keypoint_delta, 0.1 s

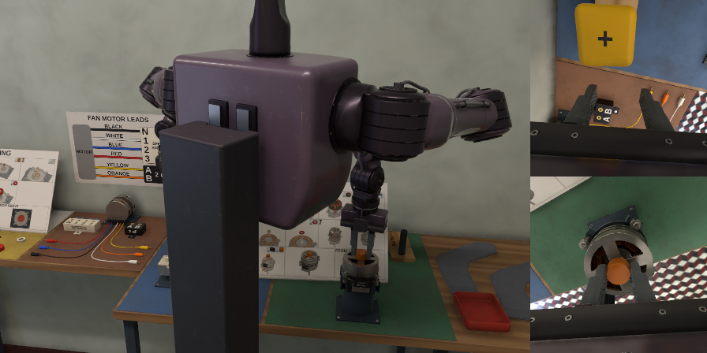R 255 624 1129, 0 100 0, 92 0 -40, 29. L -319 617 1557, 0 100 0, 0 0 -100, 54. Base. Camera 1606, 0 35 94, 100 0 0

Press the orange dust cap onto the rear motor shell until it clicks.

R500506501525499487473500510 L501501501499499500499499500 B500500500
